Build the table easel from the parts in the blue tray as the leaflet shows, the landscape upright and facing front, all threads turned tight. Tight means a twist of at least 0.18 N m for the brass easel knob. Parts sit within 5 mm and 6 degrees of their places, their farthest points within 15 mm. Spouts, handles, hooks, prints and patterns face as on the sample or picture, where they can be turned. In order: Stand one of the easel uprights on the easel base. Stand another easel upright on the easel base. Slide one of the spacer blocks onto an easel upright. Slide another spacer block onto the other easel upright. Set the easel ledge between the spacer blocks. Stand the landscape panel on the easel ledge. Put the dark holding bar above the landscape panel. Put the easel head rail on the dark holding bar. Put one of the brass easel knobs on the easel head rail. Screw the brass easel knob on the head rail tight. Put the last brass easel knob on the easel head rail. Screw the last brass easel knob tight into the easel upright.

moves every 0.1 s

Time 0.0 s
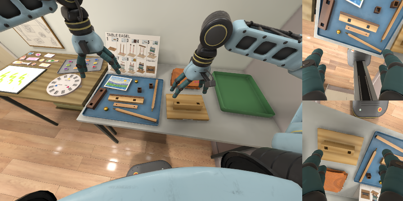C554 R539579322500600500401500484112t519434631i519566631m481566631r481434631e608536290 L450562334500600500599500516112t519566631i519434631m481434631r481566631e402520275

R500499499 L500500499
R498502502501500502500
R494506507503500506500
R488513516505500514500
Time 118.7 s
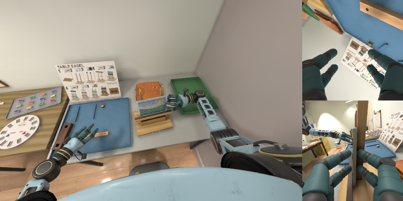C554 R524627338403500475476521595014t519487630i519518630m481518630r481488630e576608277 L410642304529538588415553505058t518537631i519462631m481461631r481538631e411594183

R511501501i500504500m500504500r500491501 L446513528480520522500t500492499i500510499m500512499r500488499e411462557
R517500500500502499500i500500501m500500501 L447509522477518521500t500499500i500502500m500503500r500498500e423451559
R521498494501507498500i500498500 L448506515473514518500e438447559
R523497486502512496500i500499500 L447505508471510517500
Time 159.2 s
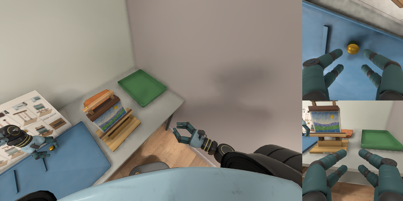C554 R535631301422521559561500579022t519481631i519519631m481519631r481481631e564597196 L349665282515598492545500589038t519528631i519473631m481473631r481527631e374567233

L501508500
L501505500
hold
hold
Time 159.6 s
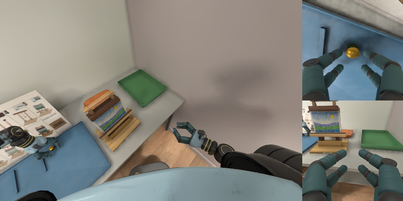C554 R535631301422521559561500579022t519481631i519519631m481519631r481481631e564597196 L349668282515599492545500589038t519528631i519473631m481473631r481527631e375568234

hold
Lt500495500i500505500m500506499r500495500
Lt500489500i500511500m500511499r500489500
Lt500496500i500503500m500503500r500498500
Lt500492498i500513497m500514496r500487496
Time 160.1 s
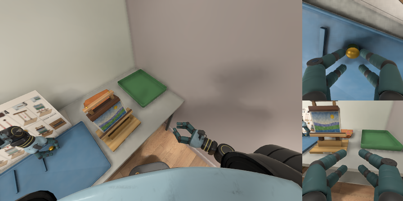C554 R535631301422521559561500579022t519481631i519519631m481519631r481481631e564597196 L349668282515599492545500589025t519520631i519479631m481480631r481520631e375568234

Lt500482492i500528487m500529486r500471486
Lt500472485i500541474m500541474r500459474
Lt500471485i500541473m500532477r500467477
Li500541472m500528480r500472480
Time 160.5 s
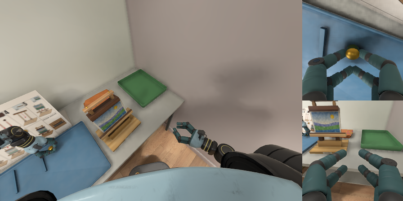C554 R535631301422521559561500579022t519481631i519519631m481519631r481481631e564597196 L349668282515599492545500589018t519517629i519483630m481495625r481505625e375568234

hold
Lm500527481
Lt500474487i500540473r500473480
hold
Lt500475488i500539475m500526482r500474482
L501496499
L501492500
L502483502499499499500
